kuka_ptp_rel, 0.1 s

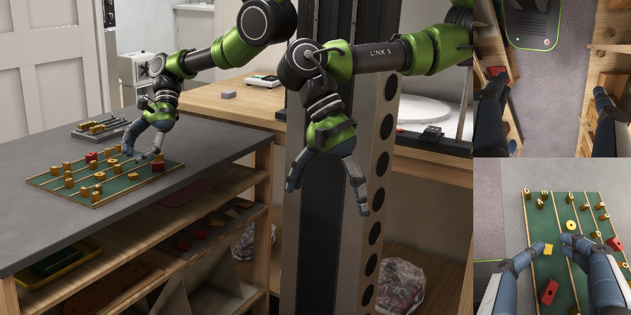R joints 86 -27 99 31 -100 -18, 232 -371 77, 63 -21 -75, 0 -96 27, 22, tips 0 -20 146, 12 19 146, -12 20 147. L joints -35 -32 118 -34 -109 -60, 223 190 138, 0 0 -100, 0 100 0, 126, tips 0 75 145, 12 -74 147, -12 -74 147. Torso joints 838. Base. Camera 955 643 533, -69 -63 -36, -68 74 0

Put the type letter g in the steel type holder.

R: PTP_REL {A1 1.83, A2 0.46, A3 -1.68, A4 0.37, A5 -0.23, A6 -2.66}
R: GRIP(22.1)
